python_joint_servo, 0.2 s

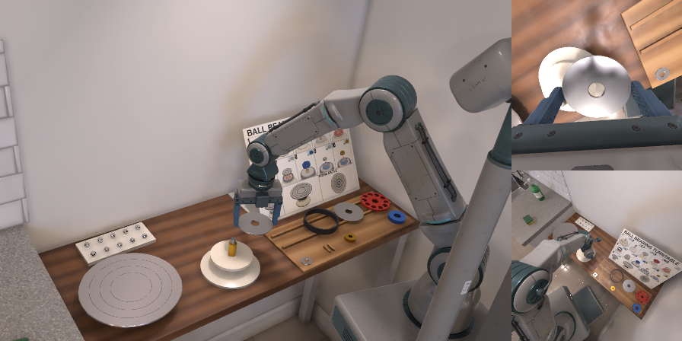R joints -41 32 -4 103 2 44 46, 460 313 139, 1 0 -100, -16 -99 0, 95. Torso joints 536. Base. Camera -618 807 1060, 77 -34 -54, -34 -93 10
arm.servo_j([-0.715, 0.566, -0.062, 1.805, 0.039, 0.767, 0.798])
arm.gripper.move(0.095)
torso.move(0.536)
base.move(0.000, 0.000, 0.000)

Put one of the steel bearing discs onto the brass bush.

arm.servo_j([-0.799, 0.601, -0.056, 1.732, 0.038, 0.802, 0.888])
arm.gripper.move(0.089)
